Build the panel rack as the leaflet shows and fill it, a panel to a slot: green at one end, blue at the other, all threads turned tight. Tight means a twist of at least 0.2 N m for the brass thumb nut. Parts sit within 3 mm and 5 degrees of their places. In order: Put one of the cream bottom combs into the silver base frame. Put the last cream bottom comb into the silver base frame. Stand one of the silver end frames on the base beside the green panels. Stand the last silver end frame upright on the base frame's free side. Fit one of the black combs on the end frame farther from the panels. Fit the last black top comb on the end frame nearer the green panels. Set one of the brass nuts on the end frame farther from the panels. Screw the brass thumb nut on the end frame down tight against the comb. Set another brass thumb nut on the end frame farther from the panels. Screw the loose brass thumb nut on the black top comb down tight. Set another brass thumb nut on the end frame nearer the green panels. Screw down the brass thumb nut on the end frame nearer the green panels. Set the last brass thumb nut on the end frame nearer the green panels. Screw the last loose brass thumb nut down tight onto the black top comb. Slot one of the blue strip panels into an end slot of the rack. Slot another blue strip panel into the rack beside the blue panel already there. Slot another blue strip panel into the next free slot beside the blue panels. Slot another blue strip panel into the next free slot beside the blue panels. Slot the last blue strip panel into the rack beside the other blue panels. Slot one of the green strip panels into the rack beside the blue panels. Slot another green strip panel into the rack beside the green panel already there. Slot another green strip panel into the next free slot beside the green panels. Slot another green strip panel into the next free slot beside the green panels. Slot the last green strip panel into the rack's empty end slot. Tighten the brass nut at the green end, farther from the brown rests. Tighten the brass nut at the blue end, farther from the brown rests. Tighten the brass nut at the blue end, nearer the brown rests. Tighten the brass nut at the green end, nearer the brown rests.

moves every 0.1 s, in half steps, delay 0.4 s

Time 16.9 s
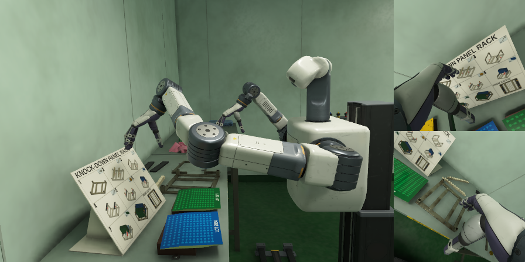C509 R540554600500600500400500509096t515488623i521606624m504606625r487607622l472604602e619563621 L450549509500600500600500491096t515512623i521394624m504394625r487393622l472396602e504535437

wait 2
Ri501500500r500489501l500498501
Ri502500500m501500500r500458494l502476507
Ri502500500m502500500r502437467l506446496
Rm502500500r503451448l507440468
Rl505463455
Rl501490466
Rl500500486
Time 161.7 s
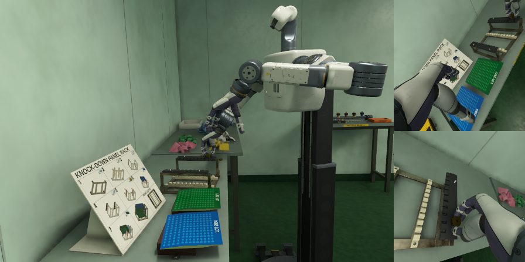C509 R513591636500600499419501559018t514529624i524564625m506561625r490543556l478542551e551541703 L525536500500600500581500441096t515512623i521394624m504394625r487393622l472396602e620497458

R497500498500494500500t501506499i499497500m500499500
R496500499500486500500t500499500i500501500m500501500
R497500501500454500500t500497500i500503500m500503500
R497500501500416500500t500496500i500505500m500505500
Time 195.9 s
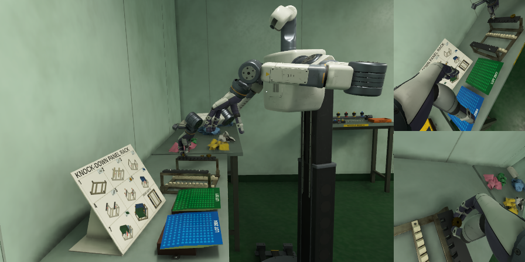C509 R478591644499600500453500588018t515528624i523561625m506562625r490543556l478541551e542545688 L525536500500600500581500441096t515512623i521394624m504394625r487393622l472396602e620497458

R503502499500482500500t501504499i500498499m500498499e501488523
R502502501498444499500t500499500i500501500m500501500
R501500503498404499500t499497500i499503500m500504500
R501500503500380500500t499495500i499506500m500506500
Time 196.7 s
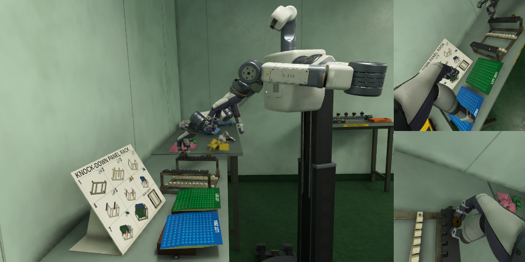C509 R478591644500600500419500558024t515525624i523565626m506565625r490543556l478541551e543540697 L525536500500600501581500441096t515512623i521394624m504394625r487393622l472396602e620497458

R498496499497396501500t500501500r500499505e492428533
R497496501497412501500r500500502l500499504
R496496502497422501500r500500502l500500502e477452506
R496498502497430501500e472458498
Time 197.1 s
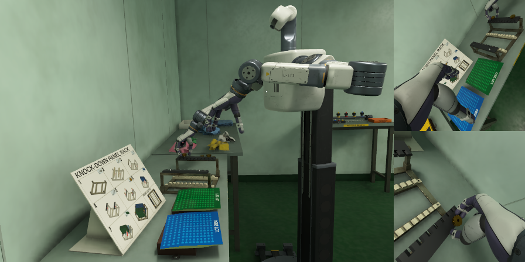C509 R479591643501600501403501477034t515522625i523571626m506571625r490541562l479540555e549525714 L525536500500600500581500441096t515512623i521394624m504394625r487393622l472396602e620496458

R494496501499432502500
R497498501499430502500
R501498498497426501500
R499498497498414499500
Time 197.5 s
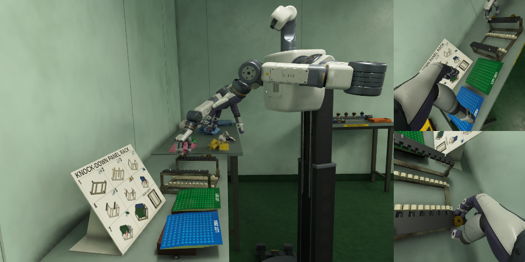C509 R479591644501600501433501426033t515522624i523571626m507571625r490540566l478539559e546514718 L525536500500600500581500441096t515512623i521394624m504394625r487393622l472396602e620497458

R499500497500396500500
R499500497500382500500e438526428
R501502498500376500500
R498500499500376500500
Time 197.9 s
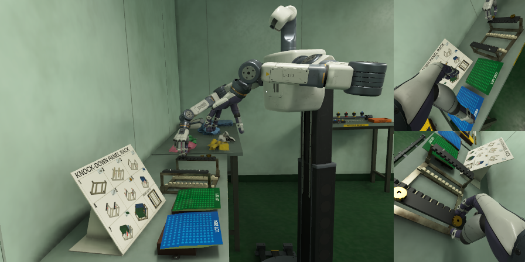C509 R479591644500600500475500403033t515522624i523571626m507571625r490540566l478539560e541512716 L525536500500600500581500441096t515512623i521394624m504394625r487393622l472396602e620497458

R500502500500374500500e432502401
R502500501501376498500
R502500501503374499500
R499502502503400499500
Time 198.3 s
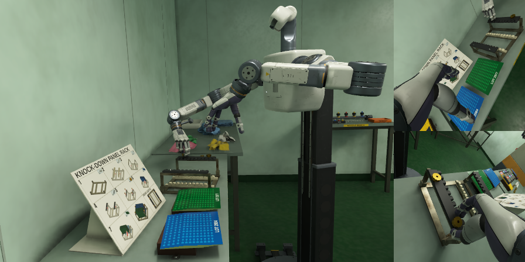C509 R479591644500600500553500415033t515522624i523571626m507571625r490540566l478539560e531517703 L525536500500600500581500441096t515512623i521394624m504394625r487393622l472396602e620497458

R497500501503446499500
hold
R501502503
R501502503
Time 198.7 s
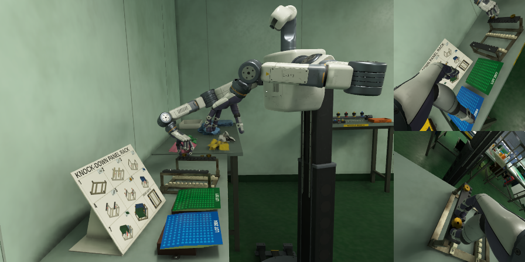C509 R479591643500600499599500483033t515522624i523571626m507571625r490540566l478539560e519517685 L525536500500600500581500441096t515512623i521394624m504394625r487393622l472396602e620496458

hold
hold
R498500499t500505500i500495500m500496501
R498500496501498503500
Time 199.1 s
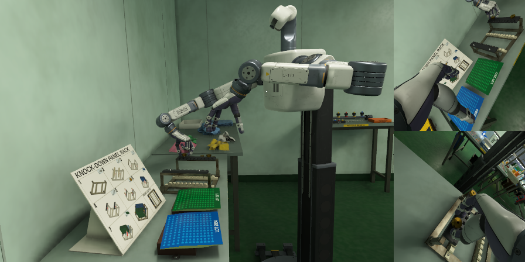C509 R479591644501600500600499497033t515522624i523571626m507571625r490540566l478539560e517517680 L525536501500600500581500441096t515512623i521394624m504394625r487393622l472396602e620496458

Rt500505500i500494500m500495500
R500500500500506500500t500505500i500496500m500495500
R500500500500532500500t501510498i500495499m500495498r500500499l500500499
R500502500500560500500t503526491i499488496m499489495r500500497l501500498e514502533
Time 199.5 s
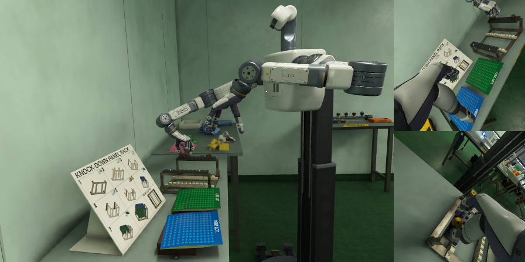C509 R479591644500600500600500497029t515525625i523568626m507569626r490540566l478539560e517517680 L525536500500600500581500441096t515512623i521394624m504394625r487393622l472396602e620496458

R502502501500588500500t505538482i497482492m499483491l501500497
R502500501500608500500t504532486i497484494m499487494r500500497
R502500501498618499500t504531487i497483494m499486494r500500497l501500497e557502590
R502500501497622501500t504530488i498484495m499486495r500500497
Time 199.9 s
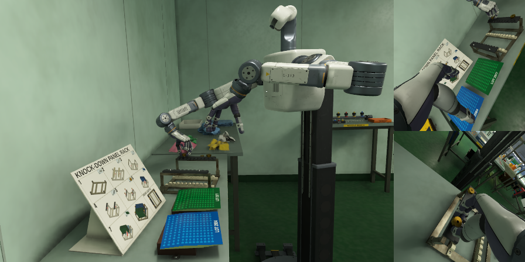C509 R478591643499600501599501484020t515528625i524564626m507564625r490540566l478539559e518517681 L525536500500600500581500441096t515512623i521394624m504394625r487393622l472396602e620496458

R502500501499622502500t504527489m500487495r500500497l500500498
R502500501500620500500t503523492i498487496m500490496r500500497l500500498e570482586
R502500501500612500500t502518494i498490497m500492497l500501498
R500500500499602502500t502513496i499492498m500494498r500501497l500501498
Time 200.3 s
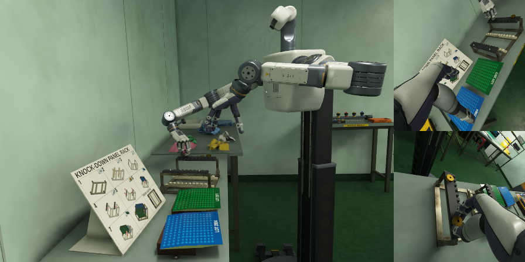C509 R478591643500600501562501422018t515531624i523564625m505563624r490540562l479539555e525518694 L525536501500600500581500441096t515512623i521394624m504394625r487393622l472396602e620497458

R500500500499588502500t502510497i499493498m501496499
R500500500499576502500t501510497l500501499
R500502500499568502500t501513496i498492497m500495498r499501499
R500500500497562501500t502517495i498490497m500493497l500501499
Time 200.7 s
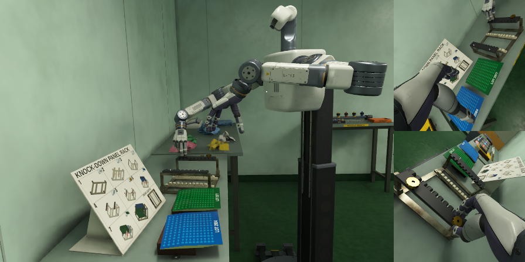C509 R478591644501600502487502401018t515530624i524564625m505563625r490540559l479540553e537515711 L525536500500600501581500441096t515512623i521394624m504394625r487393622l472396602e620497458

R500500500498564499500t502520494i498489497m499492497r500502499
R500500500500568500500t503524492i498487496m499490496
R498502499500578500500
R498500499500590500500t503522493i498488496
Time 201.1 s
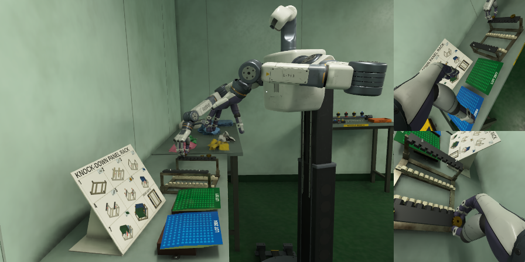C509 R478591644500600501440501420019t515529624i524564625m506563625r490541557l478541551e543511717 L525536500500600500581500441096t515512623i521394624m504394625r487393622l472396602e620497458

R497500501500604500500t503521493m500491497
R497500501502614501500
R497500501502620501500t503519494i499489496m501492497
R497500501503622499500t503518494m501493497
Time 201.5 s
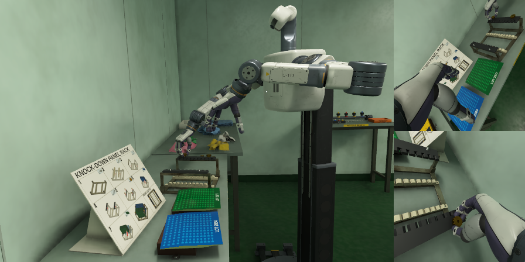C509 R478591643501600500409501458018t514530624i524563625m505563625r490543556l478541551e546514718 L525536500500600500581500441096t515512623i521394624m504394625r487393622l472396602e620497458

R499502502501622498500t503517495i498491497e459566407
R499500502501622498500m500494498
R500500500503592499500
R500500500504548498500t503520494
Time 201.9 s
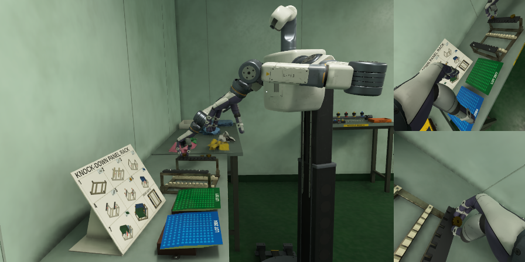C509 R478591643500600499406500533018t515529624i524563625m506563625r490543556l478541551e544527709 L525536500500600500581500441096t515512623i521394624m504394625r487393622l472396602e620497458

hold
hold
hold
Rt503518494
